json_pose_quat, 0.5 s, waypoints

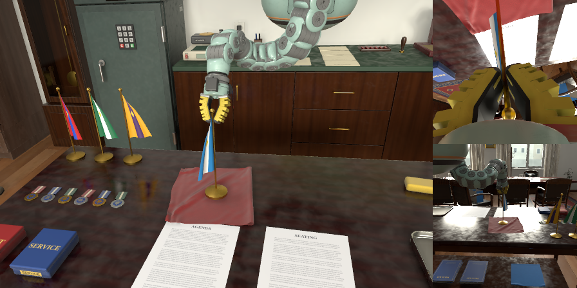R 499 -268 258, 50 -4 -86, 9 100 0, 3. Camera 1371 -83 631, -87 -18 -45, -18 98 -5
{"arm": {"position": [0.499, -0.268, 0.258], "rotation": [0.260, 0.043, 0.965, -0.011], "gripper": 0.003}}

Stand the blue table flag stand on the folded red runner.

{"arm": {"position": [0.499, -0.267, 0.254], "rotation": [0.260, 0.043, 0.965, -0.012], "gripper": 0.036}}
